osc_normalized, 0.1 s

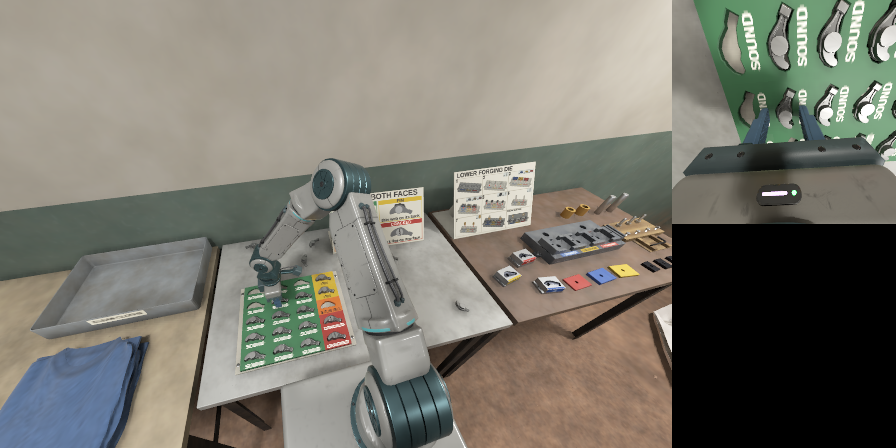R 471 227 28, -1 -1 -100, -100 1 1, 42. Base. Camera 4 130 787, 71 -18 -68, -24 -97 0

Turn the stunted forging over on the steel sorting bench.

[0.000, 0.001, 0.030, 0.000, 0.000, 0.000, 0.23, 0.000, 0.000, 0.000]
